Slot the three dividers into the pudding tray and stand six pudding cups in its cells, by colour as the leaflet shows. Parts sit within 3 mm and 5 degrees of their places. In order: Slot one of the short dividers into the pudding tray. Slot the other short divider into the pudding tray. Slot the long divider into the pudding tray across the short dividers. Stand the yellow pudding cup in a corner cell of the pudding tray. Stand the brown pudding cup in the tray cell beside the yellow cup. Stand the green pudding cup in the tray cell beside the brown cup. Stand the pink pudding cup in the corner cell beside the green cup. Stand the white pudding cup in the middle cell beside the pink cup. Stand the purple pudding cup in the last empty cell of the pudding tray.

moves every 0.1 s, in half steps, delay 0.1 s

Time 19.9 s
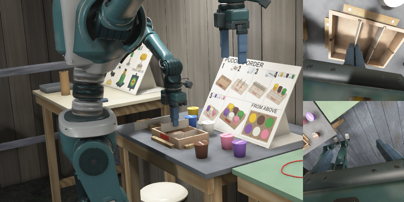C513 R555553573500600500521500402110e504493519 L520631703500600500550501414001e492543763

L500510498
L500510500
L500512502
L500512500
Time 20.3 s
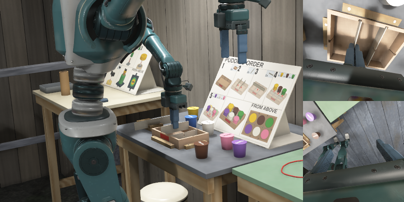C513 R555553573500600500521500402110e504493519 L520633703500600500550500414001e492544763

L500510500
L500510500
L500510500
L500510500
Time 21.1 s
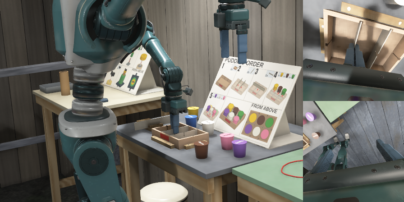C513 R555553573500600500521500402110e504493519 L520638703500600500550501414001e492546762

hold
L500500500500500500513
hold
hold
L500496500
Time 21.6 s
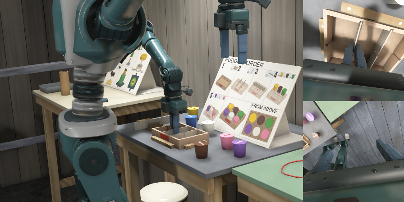C513 R555553573500600500521500402110e504493519 L520638703500600500550501414012e492546762

L500482500e502486504
L500466502500500500510
L493446509
L482434520
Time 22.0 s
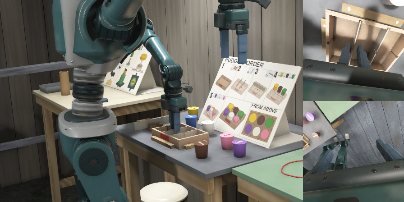C513 R555553573499600500521500402110e504493519 L520634703500600500550500414023e492544763

L461448545
L441474567
L432492578
L430498578
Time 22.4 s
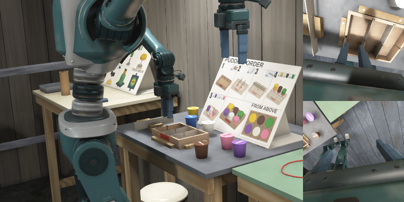C513 R555553573500600500521500402110e504493519 L512624712500600500550500414024e478536770

L432502576500500500500
L437504569
L453506551
L469508534
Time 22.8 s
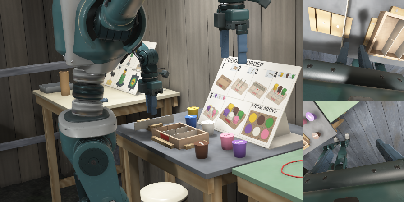C513 R555553573500600500521500402110e504493519 L498624728500600500550500414024e453531775

L486508518
hold
L500500500
hold
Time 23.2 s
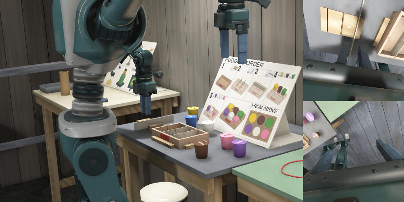C513 R555553573500600500521500402110e504493519 L493625733500600500550500414024e447529774

L502500502
L513510509
L526520513
L534532518
L534540520
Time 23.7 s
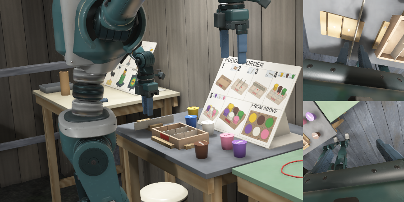C513 R555553573500600500521500402110e504493519 L496627734500600500550500414024e449530775

L522538514
L507530505500500500476
L500518500
L498510498
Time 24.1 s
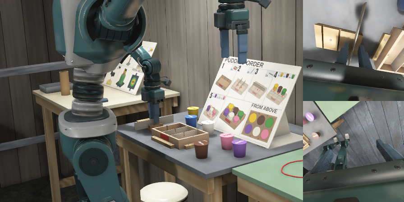C513 R555553573500600500521500402110e504493519 L501635737500600500550500414024e456533774

hold
L500500502
hold
L502496500
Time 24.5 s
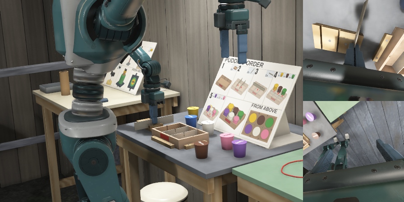C513 R555553573500600500521500402110e504493519 L501636737500600500550500414001e457533774

L500480500
L500464500
L502454498500494500500
L503454494500488500500
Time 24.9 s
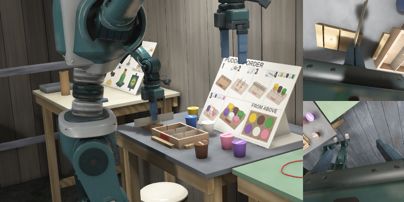C513 R555553573500600500521500402110e504493519 L501632737500600500550500414001e454532775

L510464483500476500500
L515476474500468500500
L519488468500464500500e536502500
L518496466500462502500
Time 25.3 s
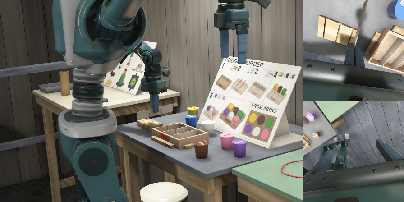C513 R555553573500600500521500402110e504493519 L503624734500600500564500423001e453531775

L520500466500462502500
L518500464500464500500
L520500464500464498500
L520500464500462500500
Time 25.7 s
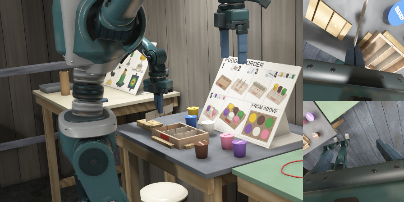C513 R555553573500600500521500402110e504493519 L507623726500600500583501444001e463532774

L520502464498462500500
L520502464498464500500
L520500466500464500500
L518500466500462500500
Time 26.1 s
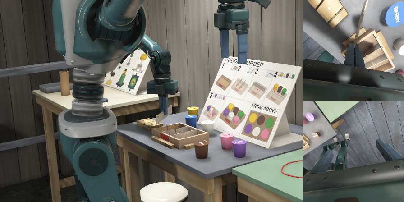C513 R555553573500600500521500402110e504493519 L511624719500600500595500469001e472535772

L520500464500462500500e543512485
L520500464500464500500e544510483
L520500464500464500500
L518502464500462500500
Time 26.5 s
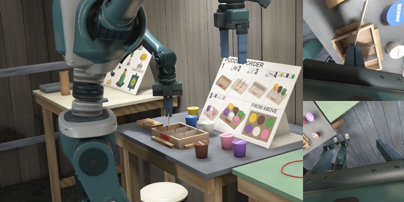C513 R555553573500600500521500402110e504493519 L516624711500600500600500496001e481538769

L518502466500462500500
L520502466500464498500
L520506466500464498500
L518510466500464500500
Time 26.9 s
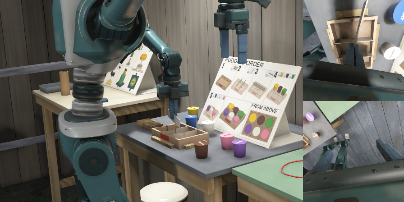C513 R555553573500600500521500402110e504493519 L520624703500600500597500524001e488542765

L517514470500466500500
L512518479500470500500
L505512489498482500500
hold
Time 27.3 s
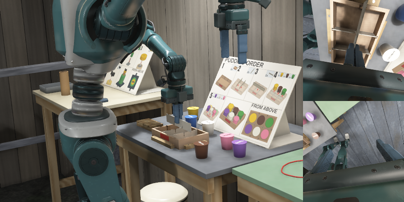C513 R555553573500600500521500402110e504493519 L524627697500600500588500548001e494547761

hold
hold
hold
L502504500502500500500
L502510500
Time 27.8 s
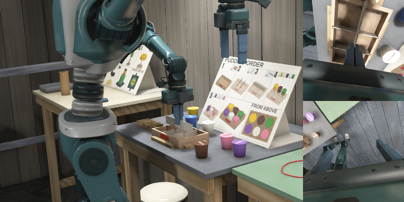C513 R555553573500600500521500402110e504493519 L524628697500600499587500550001e494548761

L500512500
L500510500
L500510500
L500512500
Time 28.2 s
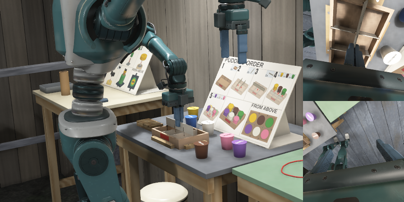C513 R555553573500600500521500402110e504493519 L524630697500600500587500550001e494549760

L498512500
L498510500
L500510500
L502510500
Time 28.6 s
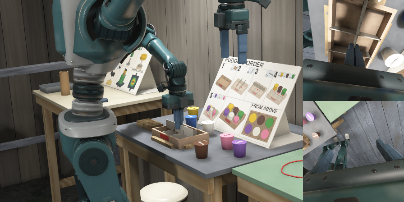C513 R555553573500600500521500402110e504493519 L524632697500600500587500550001e494550759

L502510500e506500495
L500510500e504500498
L500510500e504502498
L498512500
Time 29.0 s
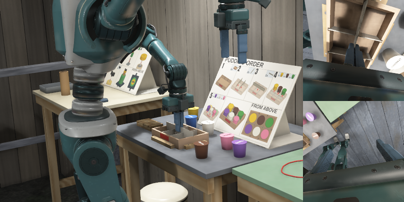C513 R555553573500600500521500402110e504493519 L524634697500600500587500550001e495550759

L500510500
L500510500
L500510500
L500510500
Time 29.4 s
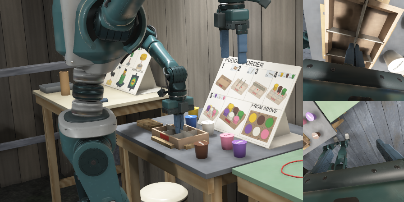C513 R555553573500600500521500402110e504493519 L524637697500600500587500550001e495551758

hold
L500502498
hold
L500500500
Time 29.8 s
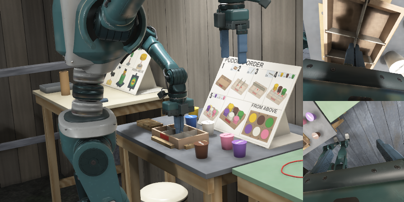C513 R555553573500600500521500402110e504493519 L524638697500600500587500550001e495552758

L500500500500500500513
hold
L500498500
hold
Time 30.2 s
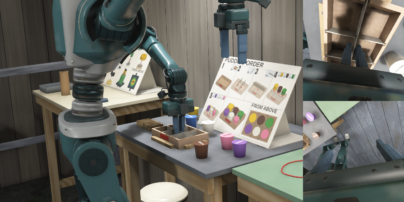C513 R555553573500600500521500402110e504493519 L524638697500600500587500550014e495552758

L500496502
L500482502
L500464502500502500540
L503438508500506500540
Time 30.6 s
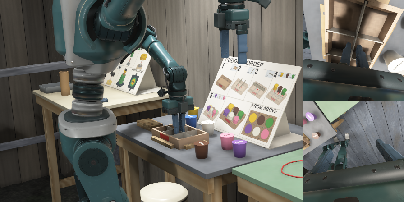C513 R555553573500600500521500402110e504493519 L524635697500600500587500550014e495551759

L507422523502514500540
L516432553502522500540
L523452582500528500533
L527476602500532500500
